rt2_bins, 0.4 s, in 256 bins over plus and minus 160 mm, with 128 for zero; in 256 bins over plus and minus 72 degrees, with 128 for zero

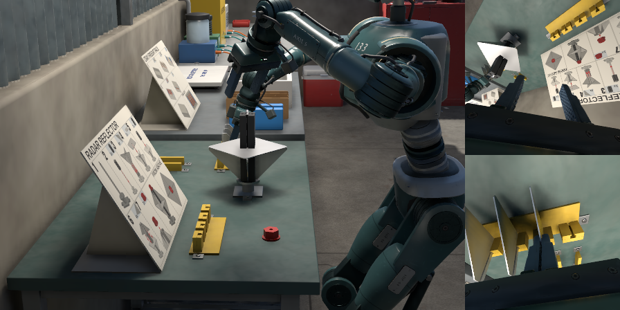R 473 -290 64, 35 0 -94, -1 100 0, 1. L 400 255 344, 35 -41 -84, 76 65 0, 60. Base. Camera 295 1805 664, 8 -95 -29, -100 -8 -2

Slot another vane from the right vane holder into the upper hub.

0 128 128 149 128 128 128 255 128 128 128 128 128 128 116 128 128 128
